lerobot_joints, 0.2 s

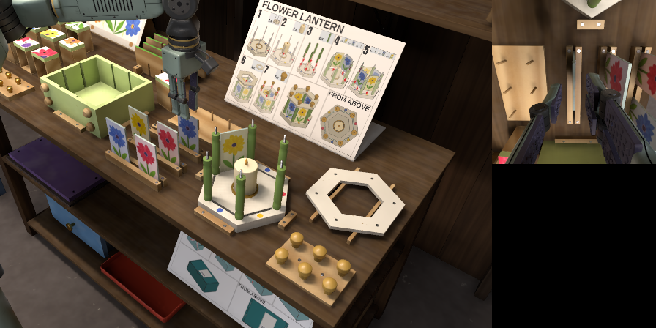R joints -28 98 83 104 81 95 37, 673 -201 142, 0 0 -100, -92 40 0, 28. Torso joints 618. Camera -140 -526 701, 75 17 -64, 25 -97 4
{"j1.pos": -28.5, "j2.pos": 97.9, "j3.pos": 82.8, "j4.pos": 104.0, "j5.pos": 80.5, "j6.pos": 94.9, "j7.pos": 37.2, "grip.pos": 23, "t1.pos": 618.3}

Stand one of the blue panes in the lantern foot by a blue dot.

{"j1.pos": -28.5, "j2.pos": 95.8, "j3.pos": 85.2, "j4.pos": 104.8, "j5.pos": 82.9, "j6.pos": 93.3, "j7.pos": 36.9, "grip.pos": 23, "t1.pos": 617.7}
